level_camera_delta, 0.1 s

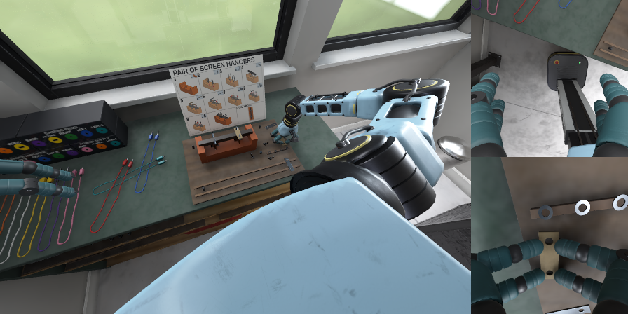R 234 628 476, 0 100 0, -98 0 -18, 10, tips 19 -13 108, 19 13 108, -19 13 108, -19 -13 108. L -343 251 62, 0 100 0, 81 0 59, 112, tips 19 66 131, 19 -66 131, -19 -66 131, -19 66 131. Base. Head -36 58. Camera 631, 0 85 52, 100 0 0

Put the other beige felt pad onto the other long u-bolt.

R500496500500500500490t500504497i500493496m500493496r500507496 L500500500
